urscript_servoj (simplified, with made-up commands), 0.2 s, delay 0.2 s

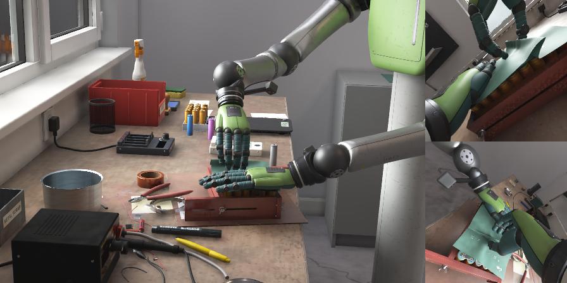R joints 54 -1 -45 48 62 -56 -40, 666 85 87, 5 12 -99, 42 90 13, 26, tips 15 26 125, 21 67 125, 4 67 125, -13 68 122, -28 70 110. L joints 38 27 -46 60 82 -17 -41, 712 167 12, 40 -25 -88, -76 44 -47, 30, tips 54 -104 74, 27 -143 97, 4 -154 102, -17 -145 97, -40 -123 85. Camera 1429 1231 529, -50 -82 -27, -86 51 3
right: servoj([0.9480, -0.0138, -0.7888, 0.8444, 1.0748, -0.9805, -0.6962])
right: rq_move(186)
right: set_thumb([0.015, 0.026, 0.125])
right: set_index([0.021, 0.067, 0.125])
right: set_middle([0.004, 0.067, 0.125])
right: set_ring([-0.013, 0.068, 0.122])
right: set_little([-0.028, 0.070, 0.110])
left: servoj([0.6570, 0.4647, -0.7967, 1.0443, 1.4371, -0.2935, -0.7105])
left: rq_move(176)
left: set_thumb([0.054, -0.104, 0.074])
left: set_index([0.027, -0.143, 0.097])
left: set_middle([0.004, -0.154, 0.102])
left: set_ring([-0.017, -0.145, 0.097])
left: set_little([-0.040, -0.123, 0.085])

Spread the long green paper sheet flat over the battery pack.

right: servoj([0.9244, 0.0223, -0.7830, 0.8893, 1.0901, -0.9988, -0.7176])
right: rq_move(185)
right: set_ring([-0.013, 0.069, 0.122])
left: servoj([0.6438, 0.4561, -0.7938, 1.0349, 1.4611, -0.2789, -0.7602])
left: rq_move(174)
left: set_thumb([0.057, -0.103, 0.075])
left: set_middle([0.004, -0.153, 0.102])
left: set_ring([-0.017, -0.145, 0.098])
left: set_little([-0.039, -0.123, 0.085])
